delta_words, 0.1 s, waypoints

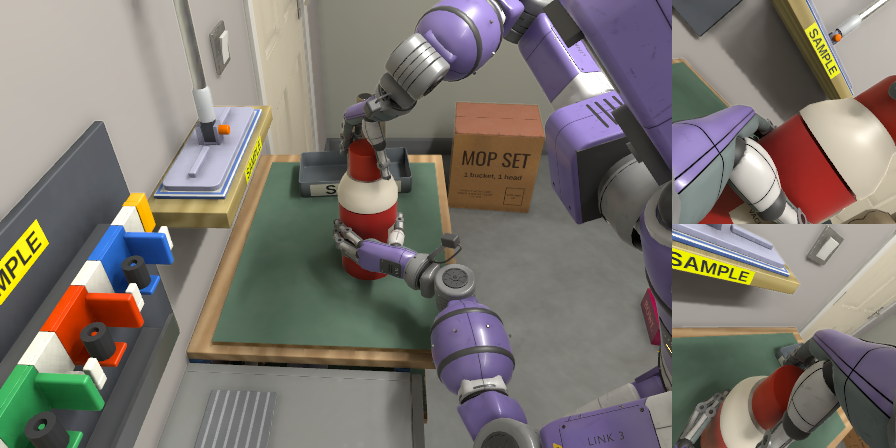R 25 489 787, 0 100 0, -59 0 81, 95, tips 15 -9 124, 21 101 126, 4 102 126, -13 102 122. L 30 624 781, -16 0 99, 99 0 16, 96, tips 15 12 123, 21 -107 124, 4 -106 126, -13 -105 123. Base. Camera 1575, -3 63 78, 100 5 0

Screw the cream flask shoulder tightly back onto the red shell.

R right 2 near 1 ccw 25 close 1t500500500i499501500m500501500r500500500 L up 1 tipaway 0 close 7t498465502i499526505m501521501r500512502 B500500500
